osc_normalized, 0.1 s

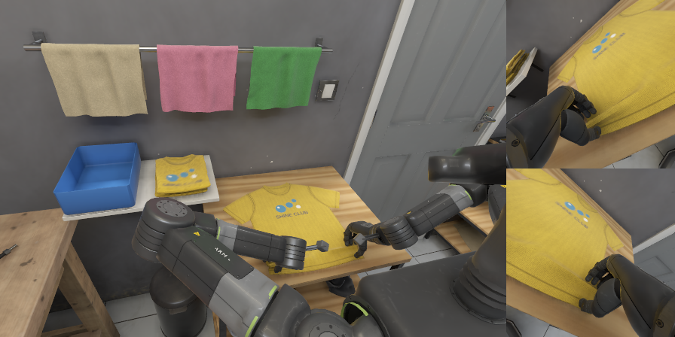R 383 -139 16, 2 0 -100, 100 0 2, 35, tips 15 16 124, 21 65 125, 4 66 125, -12 62 122, -28 65 109. L 381 142 16, 1 0 -100, -100 0 -1, 25, tips 15 -22 125, 21 -62 126, 4 -62 126, -12 -62 122, -28 -67 110. Base. Camera -74 375 731, 78 -24 -58, -25 -97 6

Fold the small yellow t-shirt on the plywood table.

[0.000, 0.000, 0.000, 0.000, 0.000, 0.000, 0.36, 0.000, 0.000, 0.000, 0.000, -0.008, 0.000, 0.000, -0.008, 0.000, 0.000, -0.010, 0.000, 0.000, -0.011, 0.000, 0.001, -0.002, -0.002, 0.000, 0.000, 0.000, 0.71, -0.002, -0.008, 0.000, 0.000, 0.011, 0.001, 0.000, 0.010, 0.000, 0.000, 0.010, 0.000, 0.000, 0.013, 0.000, 0.000, 0.000, 0.000]
